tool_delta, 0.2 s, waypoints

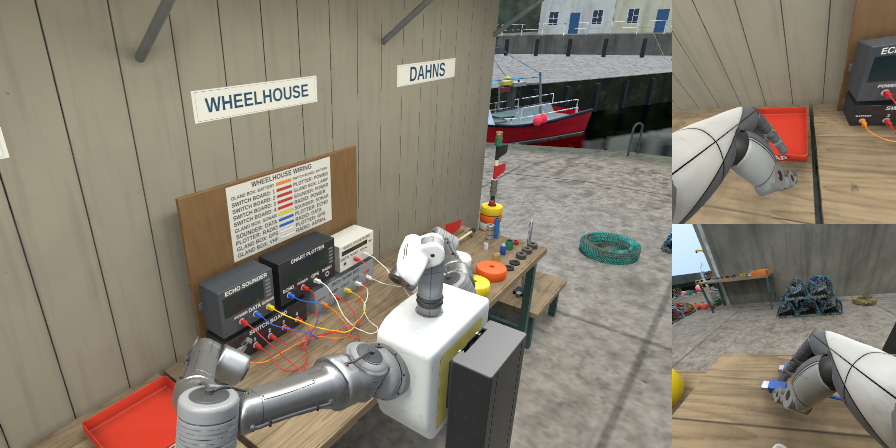R 426 1130 1798, 50 77 40, 62 0 -79, 1, tips 16 37 134, 18 62 135, 7 48 74, -11 43 66. L -345 915 1039, 12 91 40, 96 0 -29, 16, tips 15 -28 134, 16 -74 135, 7 -47 80, -11 -44 71. Base. Camera 1168, -1 38 92, 100 3 0

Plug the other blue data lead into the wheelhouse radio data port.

R511500487500500500499t502518493i503483493m500500497r500501497 L500500500500500500499t500500500i500500500m500501499r500500499 B500500500
